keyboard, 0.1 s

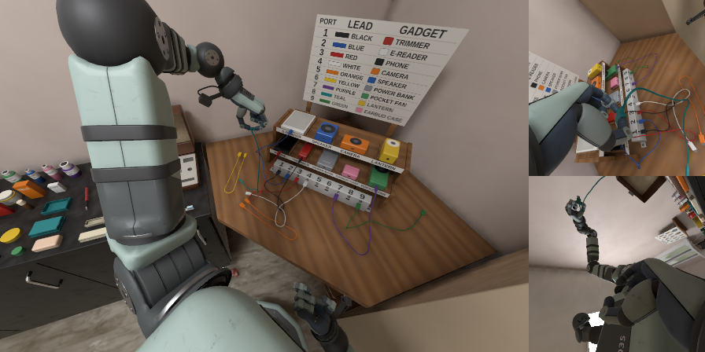R 110 452 62, 7 -99 10, -88 -1 48, 14, tips 15 21 91, 14 58 92, 6 36 62, -9 34 55. L -32 326 457, 0 100 -1, -100 1 8, 6, tips 15 -26 90, 15 -50 92, 5 -38 52, -8 -36 47. Base. Head 40 49. Camera 1464, 0 76 65, 100 0 0

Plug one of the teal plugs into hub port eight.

L> d26 f4 s7 i2 e1 x6 thumb 0 -1 -1 index 0 1 -1
